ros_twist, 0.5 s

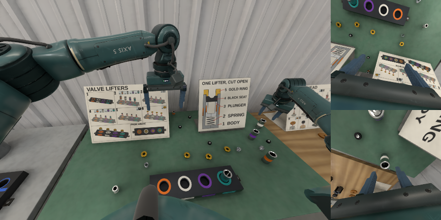R 518 -643 101, 16 -19 -97, 77 64 0, 53. L 446 -49 273, 0 0 -100, 0 100 0, 110. Base. Head -7 38. Camera 115 -10 512, 78 -10 -62, -12 -99 0

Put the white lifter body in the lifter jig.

right_twist: {linear: {x: 0.002, y: -0.004, z: -0.081}, angular: {x: 0.00, y: 0.00, z: 0.00}}
right_gripper: {position: 0.040}
left_twist: {linear: {x: 0.000, y: 0.000, z: 0.000}, angular: {x: 0.00, y: 0.00, z: 0.00}}
left_gripper: {position: 0.110}
cmd_vel: {linear: {x: 0.000, y: 0.000}, angular: {z: 0.000}}
head: {pan: 0.00, tilt: 0.00}
